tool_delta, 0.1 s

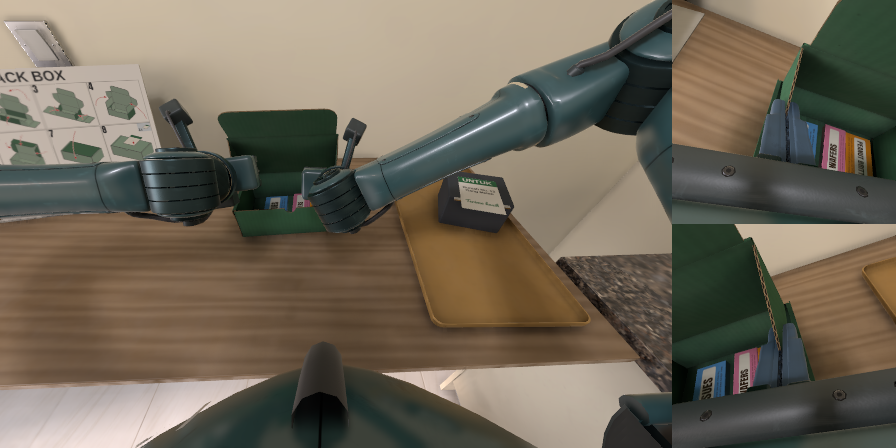R 0 255 418, -2 39 92, 100 6 0, 1. L -187 231 388, -15 46 88, 98 -5 19, 1. Base. Camera 1261, 0 68 73, 100 0 0

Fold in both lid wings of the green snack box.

R489503501504511496499 L486495501497510504499 B500500500
